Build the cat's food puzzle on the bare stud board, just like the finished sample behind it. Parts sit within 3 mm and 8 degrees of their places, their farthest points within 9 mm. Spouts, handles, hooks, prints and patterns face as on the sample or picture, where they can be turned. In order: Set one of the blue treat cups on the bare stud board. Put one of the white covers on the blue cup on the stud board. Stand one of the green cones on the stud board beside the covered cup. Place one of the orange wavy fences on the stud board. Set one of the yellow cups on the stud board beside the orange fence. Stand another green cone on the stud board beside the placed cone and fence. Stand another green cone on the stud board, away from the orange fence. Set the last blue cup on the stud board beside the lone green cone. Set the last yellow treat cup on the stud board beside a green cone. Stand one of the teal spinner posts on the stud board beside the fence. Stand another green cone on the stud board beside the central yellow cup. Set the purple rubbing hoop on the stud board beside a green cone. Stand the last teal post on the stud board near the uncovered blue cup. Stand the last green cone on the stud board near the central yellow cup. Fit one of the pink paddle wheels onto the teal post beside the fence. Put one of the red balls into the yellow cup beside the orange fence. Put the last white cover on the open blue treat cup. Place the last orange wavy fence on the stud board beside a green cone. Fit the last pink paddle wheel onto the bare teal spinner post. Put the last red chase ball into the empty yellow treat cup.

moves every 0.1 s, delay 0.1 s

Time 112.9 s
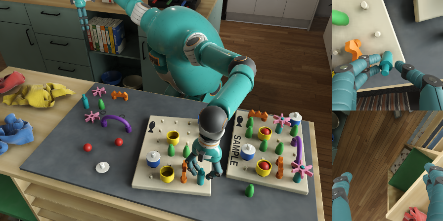C540 R389649613500600500528500404126t500425646i512574647m488574647e412620677 L524677388494600502583506444028t500523645i512478647m488478646e561626453

L511466498500498500500
L522469495500494500500t500501500
L536483493500490499500
L545499491500488499500
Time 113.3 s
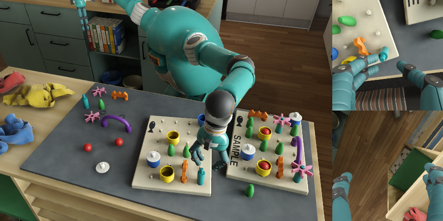C540 R389649613500600500528500404126t500425646i512574647m488574647e412620677 L530664386494600502586506449032t500525645i512476647m488476646e561625453

L550508490500487498500
L549512490500488498500
L545515490500489499500
L539517492500490499500
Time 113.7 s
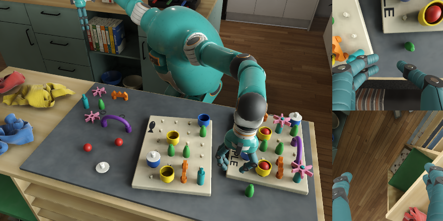C540 R389649613500600500528499404126t500425646i512574647m488574647e412620677 L551667382496600501594505466032t500525645i512476647m488476646e563625454

L528519494499492499500
L518519496499495499500
L509515498
L503511499
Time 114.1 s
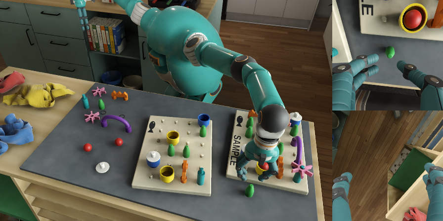C540 R389649613500600500528499404126t500425646i512574647m488574647e412620677 L562676380496600501597504476032t500525645i512476647m488476646e564627454

hold
L500502500
hold
hold
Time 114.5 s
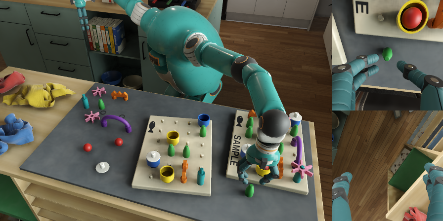C540 R389649613500600500528500404126t500425646i512574647m488574647e412620677 L562678379496600501597504475032t500525645i512476647m488476646e565627454

L499505500
L498512500
L499519500
L500523500
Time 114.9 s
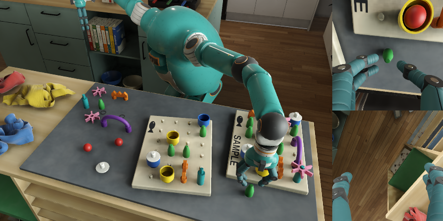C540 R389649613500600500528500404126t500425646i512574647m488574647e412620677 L562683380496600501597504475032t500525645i512476647m488476646e565627454

L500522500
L500518500t500496500i500504500m500503500
L500512500t500489500i500512500m500511500
L500507500t500489500m500511500
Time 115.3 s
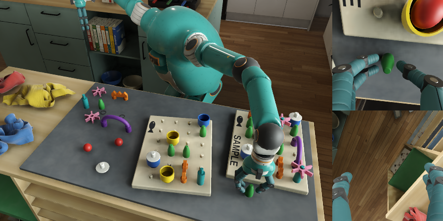C540 R389649613500600500528500404126t500425646i512574647m488574647e412620677 L562690380496600501597504476029t500523645i512478647m488478646e566628454

Lt500494498i500505498m500505499
L500502500t500485493i500511495m500511495
Lt500475486i500518491m500519491
Lt500474486i500520491m500520491
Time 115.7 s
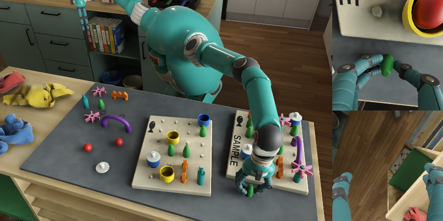C540 R389649613500600500528500404126t500425646i512574647m488574647e412620677 L562691380496600501597504476017t500517644i512484646m488483646e566628454

Lt500474486i500521491m500521491
Lt500475487
L500499500
L499493501500499500500
L498485502
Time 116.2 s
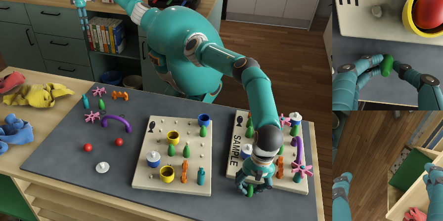C540 R389649613500600500528500404126t500425646i512574647m488574647e412620677 L562691380496600501597504475015t500516644i512484646m488483646e566628454

L493477505500497500500
L486472510500494500500
L476473517500490500500
L467476524500487500500e517486514
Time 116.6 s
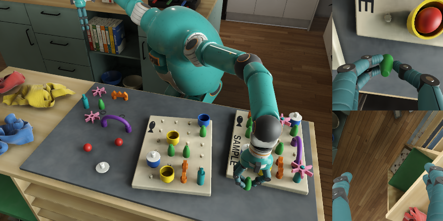C540 R389649613500600500528500404126t500425646i512574647m488574647e412620677 L557681383497600500598503482015t500516644i512484646m488483646e570622458

L460482529501484500500e516490514
L457488531501482501500
L456493532500482501500
L455494533500482500500
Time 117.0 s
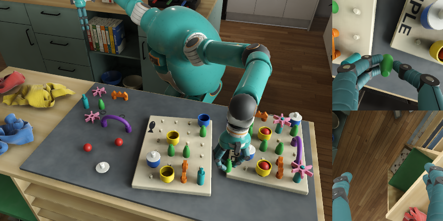C540 R389649613500600500528500404126t500425646i512574647m488574647e412620677 L542674394497600500600503503015t500516644i512484646m488483646e575619462

L455494533501481500500
L455495533501481501500
L455495533501481501500
L455494532501481501500
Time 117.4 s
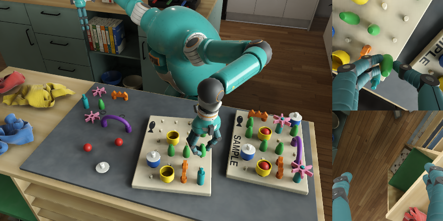C540 R389649613500600500528500404126t500425646i512574647m488574647e412620677 L523671408497600499596503529015t500516644i512484646m488483646e576617464

L455494532501482501500
L455495533501482501500
L455497533500481500500
L457501531500482500500
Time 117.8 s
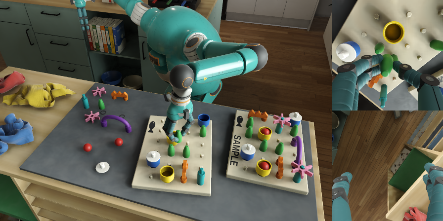C540 R389649613500600500528500404126t500425646i512574647m488574647e412620677 L504668423497600498584504554015t500516644i512484646m488483646e571619460

L464512526501485501500
L474523519501488501500
L486527511500493500500
L495524504
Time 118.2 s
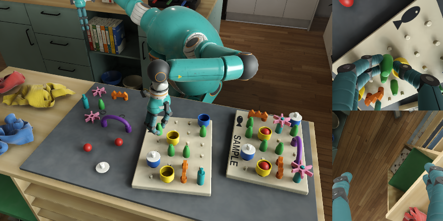C540 R388649613500600500528500404126t500425646i512574647m488574647e412620677 L489673434497600498570503571015t500516644i512484646m488483646e563624454

L500517500
L501510499
hold
L500501500
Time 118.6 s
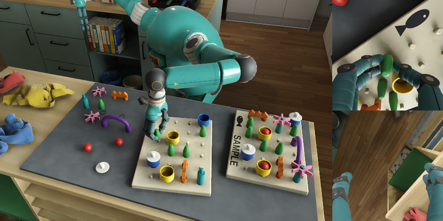C540 R389649613500600500528500404126t500425646i512574647m488574647e412620677 L488681435497600498569503573015t500516644i512484646m488483646e562625453

hold
hold
L501501501500500501500
L503503501
L504504502
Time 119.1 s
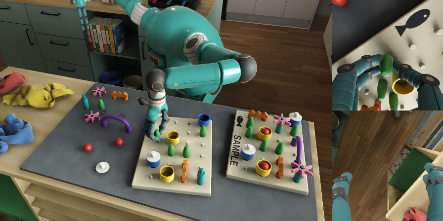C540 R389649613500600500528500404126t500425646i512574647m488574647e412620677 L488681435497600498569504573015t500516644i512484646m488483646e563625454

L503505502499500501500
L501507501
L501510500
L500514500
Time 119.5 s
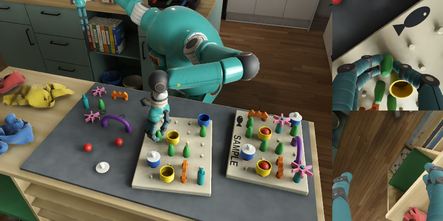C540 R389649613500600500528499404126t500425646i512574647m488574647e412620677 L489684436495600497569506572015t500516644i512484646m488483646e565624455

L500517499
L500514499
hold
hold
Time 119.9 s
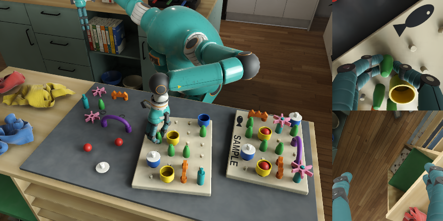C540 R389649613500600499528499404126t500425646i512574647m488574647e412620677 L489686436495600496569507573015t500516643i512484645m488484645e565624455

L500505499t500481491i500516494m500516494
L500500499t500493498i500506499m500506499
L500499499t500501500i500499500m500499500
Lt500502500i500498500m500498500
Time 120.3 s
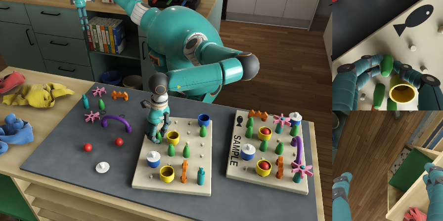C540 R388649613500600500528500404126t500425646i512574647m488574647e412620677 L489685436495600497569505572018t500518644i512483646m488483646e565624455

Lt500502500i500497500m500497500
L500500500
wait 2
L500493500
L500485500t500499500m500501500
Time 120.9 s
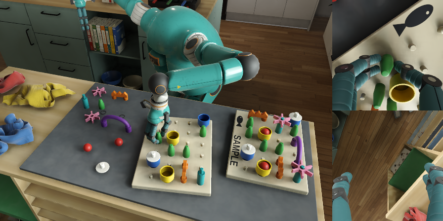C540 R389649613500600500528500404126t500425646i512574647m488574647e412620677 L489685436496600497569505572022t500520644i512480646m488480646e565624455

L499477501t500500501m500501500
L495472503500499500500t500501501i500499500m500499500
L486469507500496500500t500503501
L477468512500493500500i500498501m500498501e477506489
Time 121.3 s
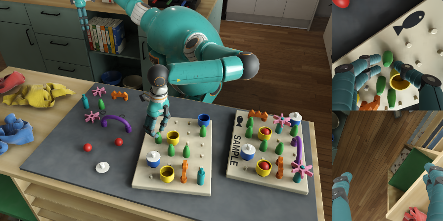C540 R389649613500600500528500404126t500425646i512574647m488574647e412620677 L488675436495600497568506573023t500520645i512480646m488480646e562624453

L468474517500491500500i500499500
L462481520500490500500i500499500
L459489522500489499500
L457492522499488499500
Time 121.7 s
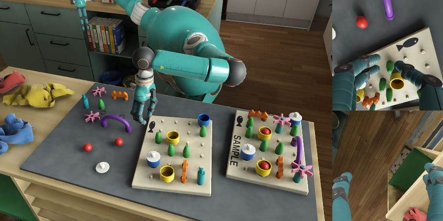C540 R389649613500600500528500404126t500425646i512574647m488574647e412620677 L474664444496600496557506582026t500522645i512479646m488478647e545628448

L457495523499488500500
L457497523499488500500e453501499
L460499522499489500500e458494503
L464502519499490500500e463493505
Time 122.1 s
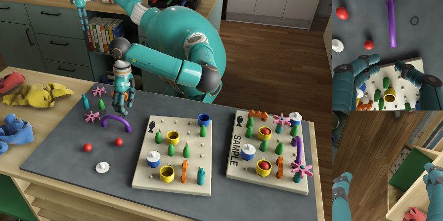C540 R389649613500600500528500404126t500425646i512574647m488574647e412620677 L455662454498600494542506591026t500522645i512479646m488478647e525628447

L473509514499492501500
L482515509500495501500
L491515505
L497511502500499500500
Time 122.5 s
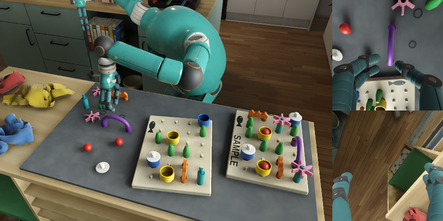C540 R389649613500600500528500404126t500425646i512574647m488574647e412620677 L445666459498600493532507594026t500522645i512479646m488478647e516629448

hold
hold
hold
L501505500
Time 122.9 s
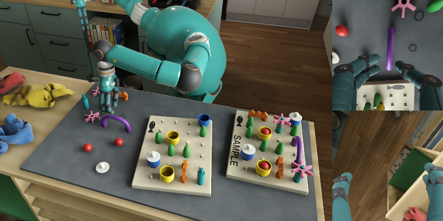C540 R389649613500600500528500404126t500425646i512574647m488574647e412620677 L444668460498600493532507595026t500522645i512479646m488478647e516630447

L501511500
L501518500
L501521501500501500500
L500519501
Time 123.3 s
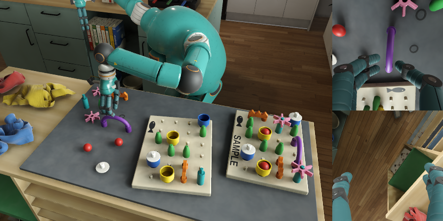C540 R389649613500600500528500404126t500425646i512574647m488574647e412620677 L445674460498600493532507595026t500522645i512479646m488478647e518633447

L500516500t500496500i500504500m500505500
L500511500m500506500
L500507500t500496500i500504500m500506500
Lt500496500i500505500m500506499
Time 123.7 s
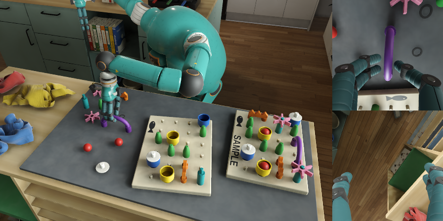C540 R389649613500600500528500404126t500425646i512574647m488574647e412620677 L445680460498600493532507594020t500519645i512482646m488483647e518635446

L500501500t500496500m500506499
Lt500496500i500505500m500505500
Lt500501500i500505500m500499500
Lt500495498i500503499m500504499
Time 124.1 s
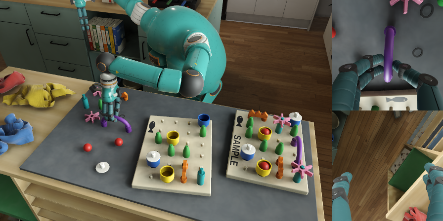C540 R389649613500600500528500404126t500425646i512574647m488574647e412620677 L445680460498600493532507594013t500516646i512486647m488486647e518635446

Lt500484493i500511495m500512495
L500499500t500474487i500518492m500520491
L500493500t500472484i500521490m500522489
L500485500t500473485m500523489
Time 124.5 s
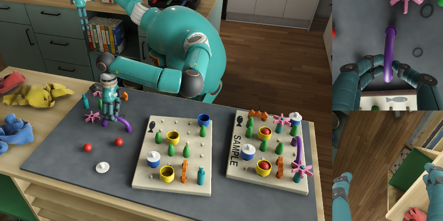C540 R389649613500600500528500404126t500425646i512574647m488574647e412620677 L445680460498600493532507594010t500514645i512487646m488487646e518635446

L501476499
L504470498500502500500
L513467494500506500500
L522468489500510500500
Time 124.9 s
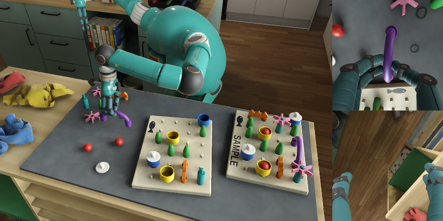C540 R389649613500600500528500404126t500425646i512574647m488574647e412620677 L446671459497600493533507594009t500514644i512487646m488487646e518632447

L529476484500514500500
L533485482500516500500
L536493481499517500500e542492501
L536497481499518501500
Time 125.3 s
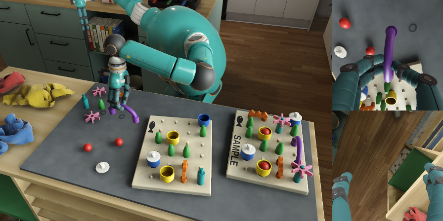C540 R389649613500600500528499404126t500425646i512574647m488574647e412620677 L459660452496600493553508584009t500514644i512487646m488487646e534627447

L536499481500518501500
L536499481500517500500
L537499480499517500500
L536499480499518501500
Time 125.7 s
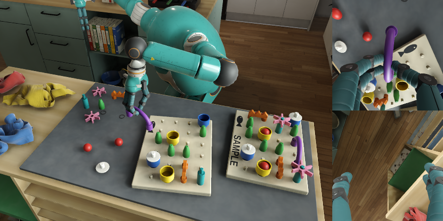C540 R389649613500600500528499404126t500425646i512574647m488574647e412620677 L473660445493600494571509570009t500514644i512487646m488487646e548625449

L536499481500518501500
L536499481500517500500
L537499480499517500500
L537499480499518501500t500474486i500522489m500524488
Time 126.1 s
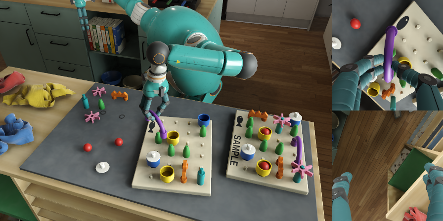C540 R389649613500600500528499404126t500425646i512574647m488574647e412620677 L490659435491599495588511546009t500514644i512487646m488487646e568621457

L536499481500518501500
L536499481500518500500
L537499480499518500500
L537500481500518501500e517499513
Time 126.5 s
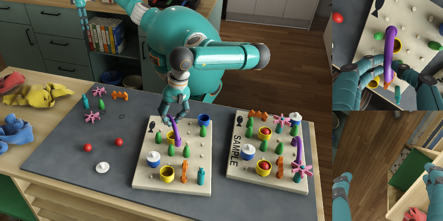C540 R389649613500600500528499404126t500425646i512574647m488574647e412620677 L504659428488599497596512525009t500514644i512487646m488487646e576618463

L536501481500517501500
L535504481500517501500
L532511483500516500500
L526517486499513500500
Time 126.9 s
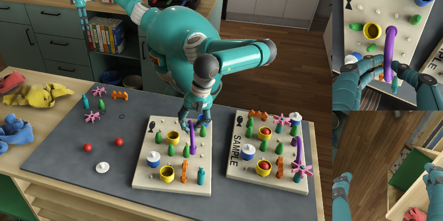C540 R389649613500600500528499404126t500425646i512574647m488574647e412620677 L521660419486599501599514496009t500514644i512487646m488487646e583617469

L517520491499508500500
L509519495500504500500
L503514498500502500500
L501509500
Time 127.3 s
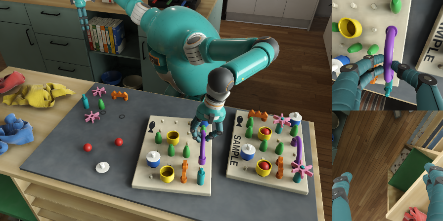C540 R389649613500600500528499404126t500425646i512574647m488574647e412620677 L527668415486599502598514486009t500514644i512487646m488487646e584617470

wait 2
L500500500
Lt500475487
hold
L499504501500501501500
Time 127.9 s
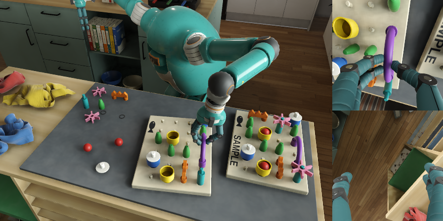C540 R389649613500600500528500404126t500425646i512574647m488574647e412620677 L527670415486599502598514485009t500514644i512487646m488487646e585617471

L499507501
L499506501
L500503500499500500500
L500502500
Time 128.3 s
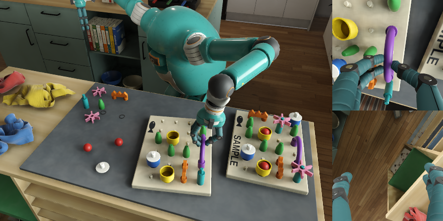C540 R389649613500600500528500404126t500425646i512574647m488574647e412620677 L527672415485599502598515484009t500514644i512487646m488487646e585617471

L500502500
L500503500
L500504500
L500504500
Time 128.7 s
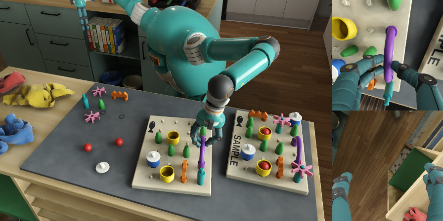C540 R389649613500600500528500404126t500425646i512574647m488574647e412620677 L527674415485599501598515484009t500514644i512487646m488487646e585617471

L501505500
L501506500
L500505500
hold
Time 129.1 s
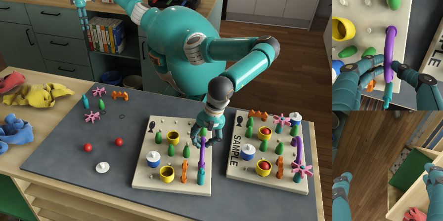C540 R389649613500600500528500404126t500425646i512574647m488574647e412620677 L527675415485599501598515484009t500514644i512487646m488487646e585617471

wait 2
Lt500481491i500517492m500519491
Lt500493498i500506498m500507498
Lt500501500i500499500m500499500
Lt500502500i500498500m500498500
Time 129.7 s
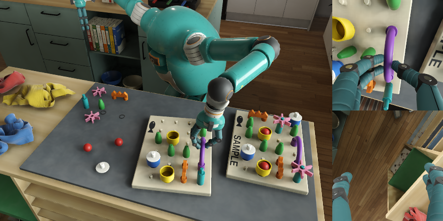C540 R389649613500600500528500404126t500425646i512574647m488574647e412620677 L527675416485599501598515484012t500515645i512486647m488486647e585617471

Lt500503500i500497500m500497500
Lt500504500i500496500m500496500
Lt500506500i500494500m500493500
Lt500504500m500495500
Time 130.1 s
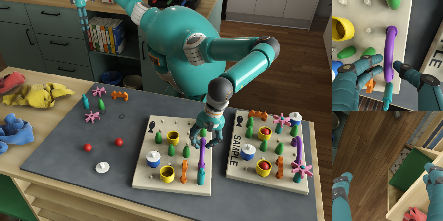C540 R389649613500600500528500404126t500425646i512574647m488574647e412620677 L527676415485599501598515484019t500519645i512483647m488483647e585617471

hold
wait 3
L500499500
L500496500t500501501
L500493500
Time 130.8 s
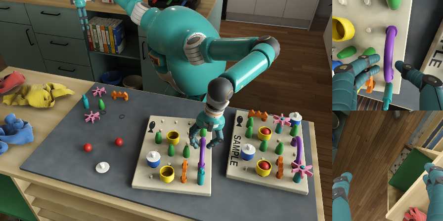C540 R389649613500600500528500404126t500425646i512574647m488574647e412620677 L527675415485599501598515484026t500522645i512479647m488479647e585617471

L500489500
L500487500t500495500i500504500m500505500
L500491500500500497500t500494500i500505500m500506500
L499496500500500495500t500494500i500505500m500506500
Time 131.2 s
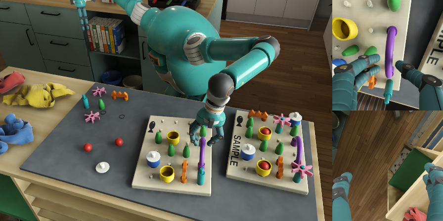C540 R389649613500600500528500404126t500425646i512574647m488574647e412620677 L527671415486599501598514484023t500520646i512480647m488481647e585617471

L498499500500500494500t500494500i500505500m500506500
L499499500499500493500t500494500i500505500m500506500
L499499500499500493500t500494500i500505500m500506500
L499500500499500494500t500494500i500505500m500506500
